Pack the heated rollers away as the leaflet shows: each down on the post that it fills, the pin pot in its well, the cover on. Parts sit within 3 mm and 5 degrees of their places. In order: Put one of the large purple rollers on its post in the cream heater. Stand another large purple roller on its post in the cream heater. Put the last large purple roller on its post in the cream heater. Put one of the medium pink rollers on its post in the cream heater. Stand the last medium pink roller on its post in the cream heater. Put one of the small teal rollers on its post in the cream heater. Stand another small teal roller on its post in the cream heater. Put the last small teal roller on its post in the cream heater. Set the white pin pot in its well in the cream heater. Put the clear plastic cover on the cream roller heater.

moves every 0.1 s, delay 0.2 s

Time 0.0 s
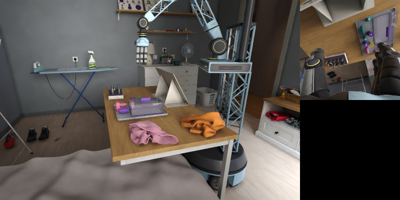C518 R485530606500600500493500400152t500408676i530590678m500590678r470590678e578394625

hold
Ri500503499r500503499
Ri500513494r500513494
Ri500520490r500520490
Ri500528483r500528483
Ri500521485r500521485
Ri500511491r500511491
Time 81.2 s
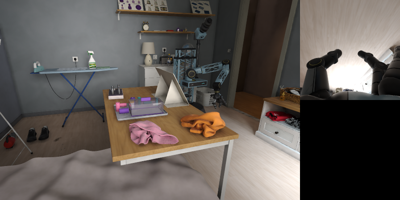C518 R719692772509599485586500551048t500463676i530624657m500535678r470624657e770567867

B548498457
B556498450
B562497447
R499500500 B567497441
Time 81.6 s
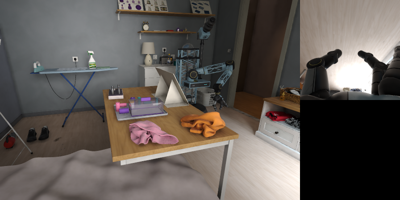C518 R712691750507599484591500542048t500463676i530624657m500535678r470624657e773567842

B572496437
B575496435
B576495434
B575496435
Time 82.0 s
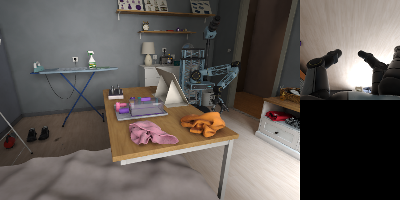C518 R697691715505599484596500526048t500463676i530624657m500535678r470624657e772567797

B573496437
B570496439
B566496442
B561497448
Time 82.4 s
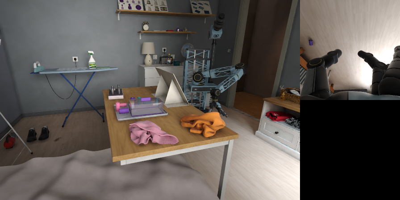C518 R674692681502599483600500509048t500463676i530624657m500535678r470624657e763567747

B554498455
B545498461
B536498468
B527499477
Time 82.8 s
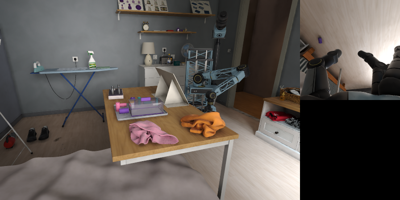C518 R653692657499599483600500495048t500463676i530624657m500535678r470624657e749567708

R501500500 B517499487
R502500500
hold
hold
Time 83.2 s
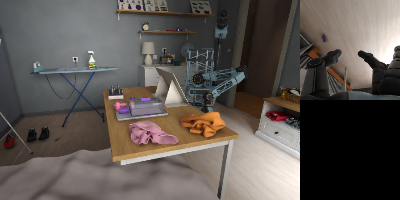C518 R643692648498599483599500489048t500463676i530624657m500535678r470624657e740567690

hold
R511502496500495500500
R523505491500490500500
R538509487500483500500e518505517
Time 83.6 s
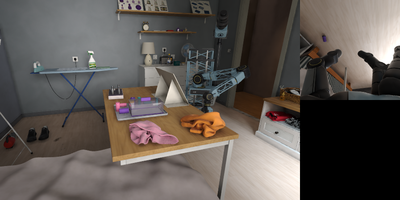C518 R643692648498599483599500489048t500463676i530624657m500535678r470624657e740567690

R546511485500478500500e521508520
R552511486500475500500e521508522
R553511488500473499500e521508522
R551511492500472499500
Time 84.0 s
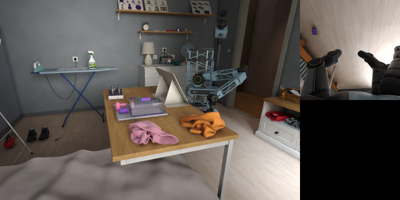C518 R659695643502599484599500514048t500463676i530624657m500535678r470624657e746569696

R549511494500471499500
R547510497500472500500e516506520
R546510499501472500500e515508519
R544510502501472500500e513507518
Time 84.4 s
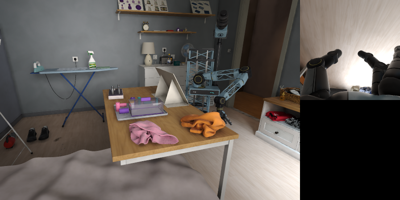C518 R679700640509599486586499551048t500463676i530624657m500535678r470624657e753572705

R541509503500472499500e512507517
R539509505500472499500e512507517
R538509506500472499500e512508517
R536510508501472500500e511508516
